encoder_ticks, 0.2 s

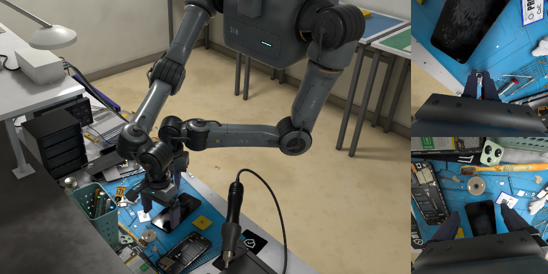R joints 45 -13 -41 41 -76 -68 -80, 490 73 48, -1 0 -100, 24 -97 0, 92. L joints 4 -5 -39 91 -6 -97 -95, 364 -38 25, 0 0 -100, 64 -77 0, 15. Torso joints 470. Base. Camera 946 801 910, -53 -63 -57, -76 64 1
2565,1903,1580,2519,1181,1270,1133,92,2098,1996,1600,3082,1982,942,966,15,470,0,0,2048

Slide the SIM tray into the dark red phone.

2564,1904,1573,2516,1194,1276,1124,92,2089,2009,1585,3108,2027,933,1044,10,470,0,0,2048
